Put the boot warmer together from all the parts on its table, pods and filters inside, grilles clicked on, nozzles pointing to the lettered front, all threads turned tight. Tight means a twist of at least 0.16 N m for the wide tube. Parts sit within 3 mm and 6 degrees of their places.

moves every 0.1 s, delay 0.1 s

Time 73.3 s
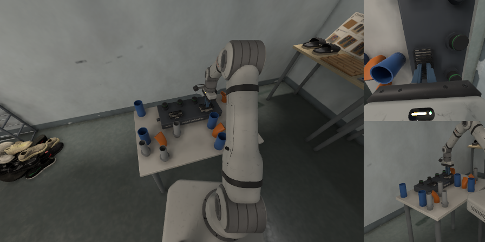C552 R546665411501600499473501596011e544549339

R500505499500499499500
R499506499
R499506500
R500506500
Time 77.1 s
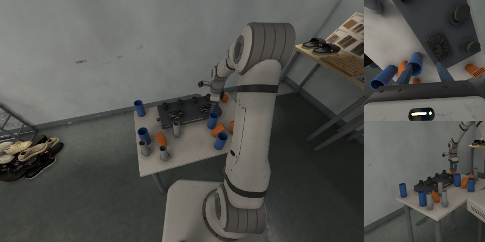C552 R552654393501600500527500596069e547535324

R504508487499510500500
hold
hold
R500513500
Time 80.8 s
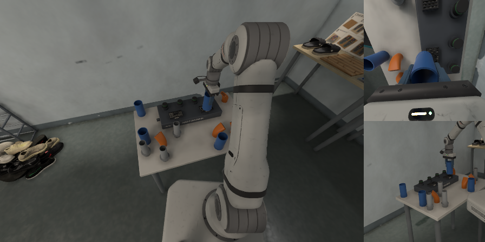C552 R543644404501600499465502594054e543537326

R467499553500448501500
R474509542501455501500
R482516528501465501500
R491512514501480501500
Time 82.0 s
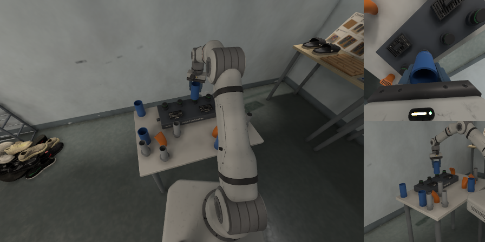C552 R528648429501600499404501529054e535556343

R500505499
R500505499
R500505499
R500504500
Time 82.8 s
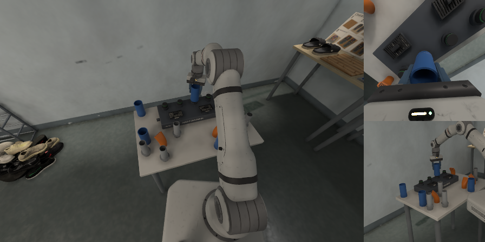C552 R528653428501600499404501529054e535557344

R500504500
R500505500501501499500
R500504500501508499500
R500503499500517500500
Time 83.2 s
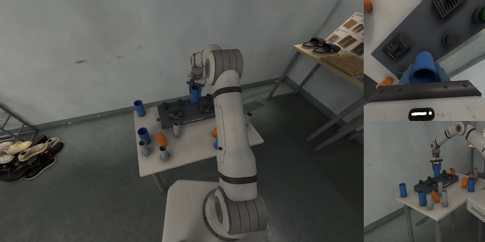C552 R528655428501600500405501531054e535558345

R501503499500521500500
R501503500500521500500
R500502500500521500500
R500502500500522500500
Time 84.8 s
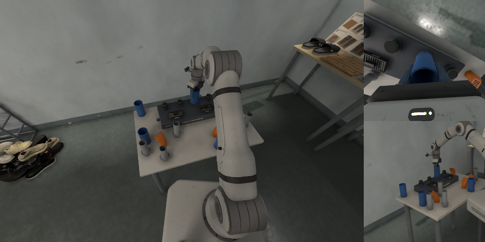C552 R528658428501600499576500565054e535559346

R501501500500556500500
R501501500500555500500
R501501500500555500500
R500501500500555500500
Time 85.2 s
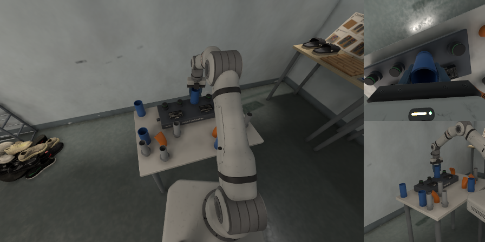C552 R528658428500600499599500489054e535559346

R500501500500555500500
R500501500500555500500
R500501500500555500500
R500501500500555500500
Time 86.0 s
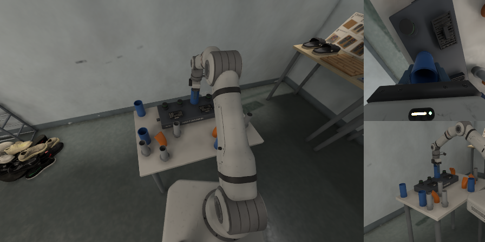C552 R528658428501600500484500401054e535559346

R500501500500555500500
R501501500500554500500
R501501500500548500500
R500501500500538500500
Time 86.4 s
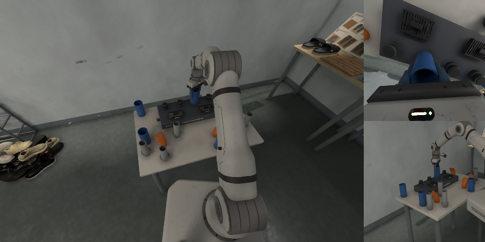C552 R528658428501600500418500443054e535559346

R500501500500522500500
hold
hold
hold
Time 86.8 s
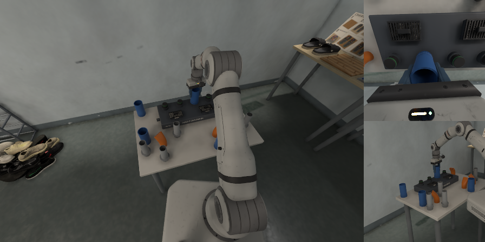C552 R528658428501600500406501467054e535559346

R500501500500500500512
hold
hold
hold
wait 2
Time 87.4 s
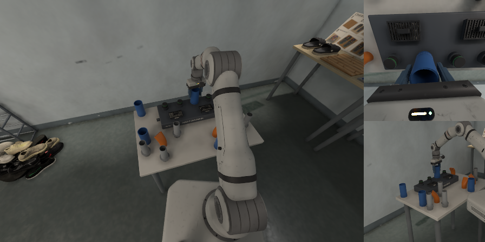C552 R528659428501600500406501467066e535559346

R500500500500492500500
R500500500500478500500
R500500500500464500500
R500499500500453500500
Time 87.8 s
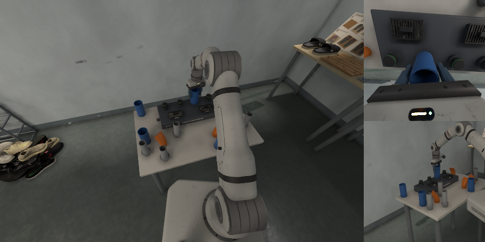C552 R528659428501600500411501454066e535559346

R500499499500447500500
R500499499500445500500
R500500499500445500500
R500500500500445500500
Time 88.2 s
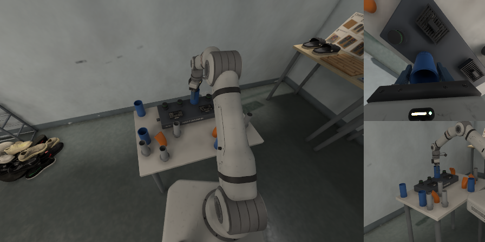C552 R528659428501600500466500406066e535559346

R500500500500445500500
R500500499500445500500
R500500499499445500500
R501499500499446500500
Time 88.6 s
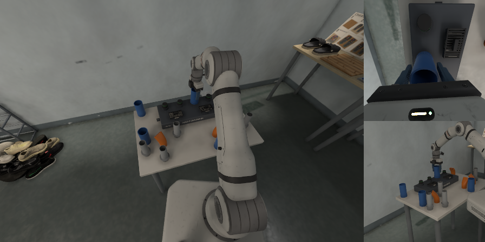C552 R528659428501600500545500411066e535559346

R501500500500446500500
R501500500500445500500
R500499499500445500500
R500500500500445500500
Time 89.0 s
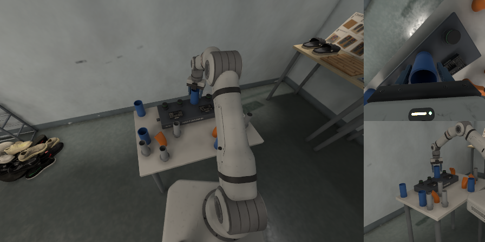C552 R528659428501600499596499471066e535559346

R500500500500445500500
R500500500500445500500
R500499500500445500500
R501499500500445500500
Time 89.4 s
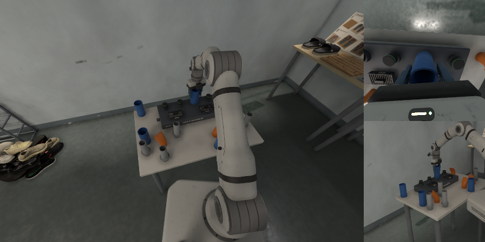C552 R528659428501600499587500550066e535559346

R501500500500446500500
R500500500500446500500
R500500500500445500500
R500499500500445500500
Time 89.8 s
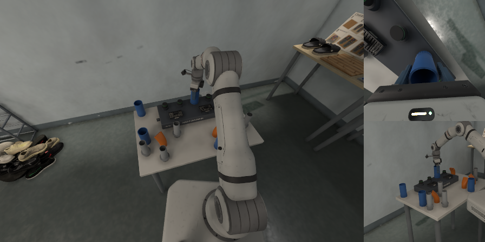C552 R528659428501600499524501597066e535559346

R500500500500449500500
R500500501500457500500
R500500500500470500486
R500499500500486500500
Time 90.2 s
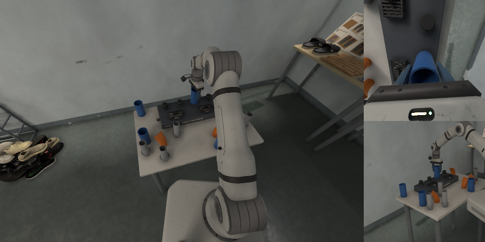C552 R528659428501600499453501588066e535560346

hold
hold
hold
hold
R500500500500508500500
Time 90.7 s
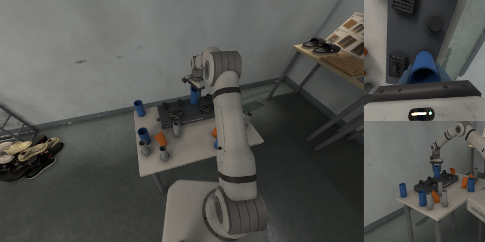C552 R528659428501600499442501581055e535559346

R500500500500522500500
R500500500500537500500
R500501500500547500500
R500501500500553500500
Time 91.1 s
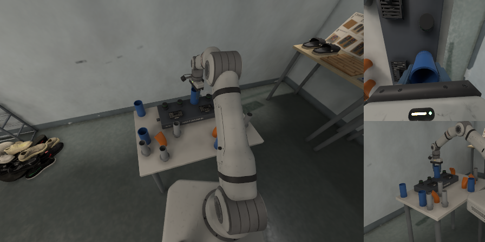C552 R528659428501600499469501595055e535559346

R500501500500555499500
R500501500500555499500
R500501500500555500500
R500501501500555500500
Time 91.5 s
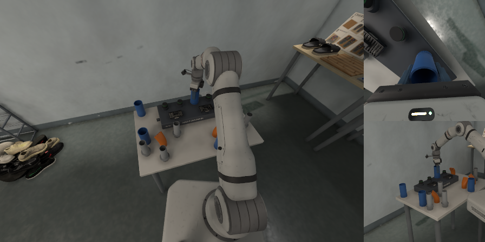C552 R528659428501600499546500589055e535559346

R500501501500555500500
R500501501500555500500
R500501501500555500500
R500501501500555500500
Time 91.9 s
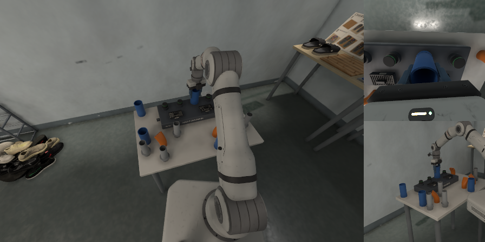C552 R528659428500600499596500528055e535559346

R500501501500555500500
R501501501500555500500
R501501501500555500500
R501501501500555500500
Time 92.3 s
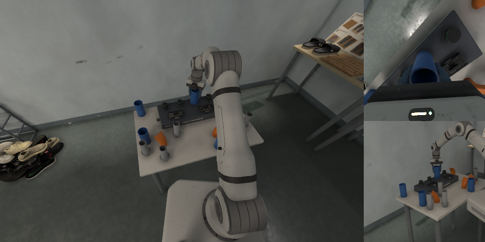C552 R528659428500600500587499450055e535559346

R501501501500555500500
R501501501500555500500
R502501501500555500500
R502501501500555500500
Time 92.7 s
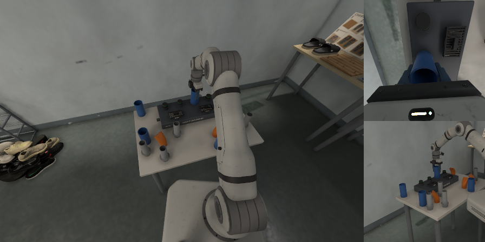C552 R527659428500600500524500403055e535559346

R502501500500555500500
R502501500500555500500
R502501500500556500500
R502501500500551500500
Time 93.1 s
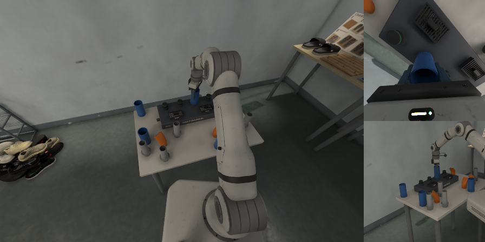C552 R528659428501600500446500416055e535560346

R501501499500543500500
R501501499500530500500
R501501499500514500500
R501501499500504500500
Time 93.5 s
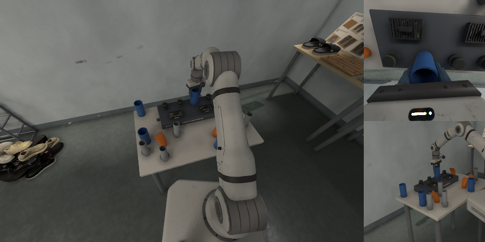C552 R528659428501600500407501464055e535560346

hold
hold
R501501499500500500510
hold
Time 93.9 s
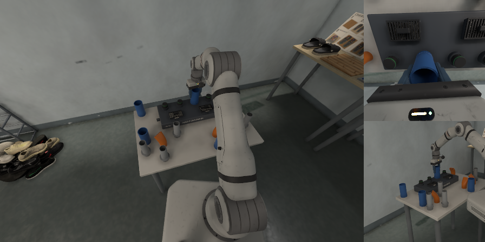C552 R528659429501600500406501467055e535560346

hold
hold
R500499500500492500500
R500499500500479500500
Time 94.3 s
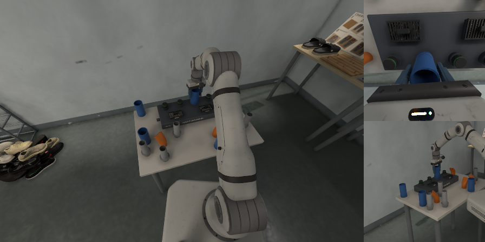C552 R528660428501600500406501466065e535560346

R499500500500465500500
R499500499500455500500
R500500499500450500500
R500499499500448501500
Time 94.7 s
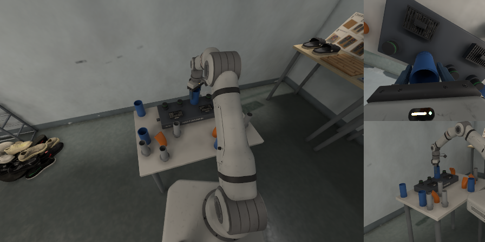C552 R528660428501600500437500422065e535560346

R500499500500448501500
R500500500500448500500
R500500499500448500500
R500500499500447500500
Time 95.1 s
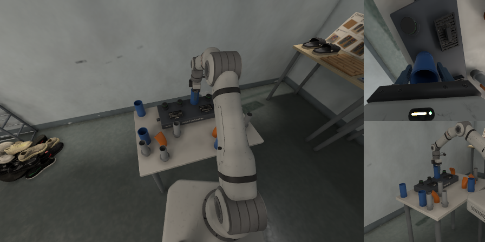C552 R528660428500600500509500400065e535560346

R501499500500448500500
R501499500500448500500
R500500500500448500500
R500500499500448500500
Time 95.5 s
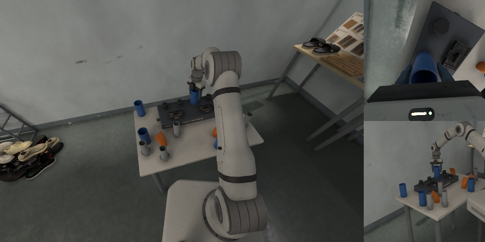C552 R528660428500600499576499435065e535560346

R500500499500452500500
R501500500500459500500
R500499500500471500486
R500500500
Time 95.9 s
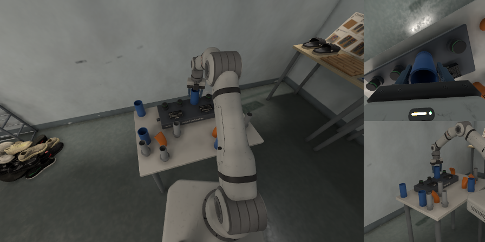C552 R528660428500600499600500495065e535560346

R500500500500497500500
hold
hold
hold
R501500500500508500500
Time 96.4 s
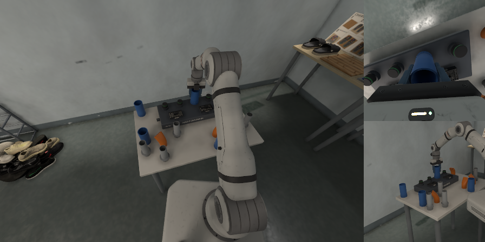C552 R528660428500600499600500502054e535560346

R501500500500523500500
R501500500500538500500
R500500500500549500500
R500500500500555500500
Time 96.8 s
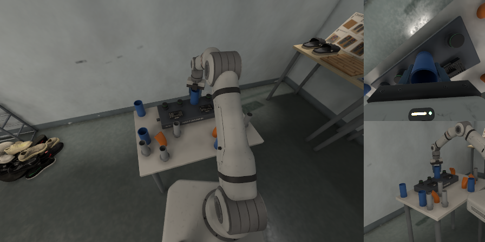C552 R528660428500600499593499464054e535560346

R500500500500557500500
R500500500500556500500
R500500500500556500500
R500500500500556500500
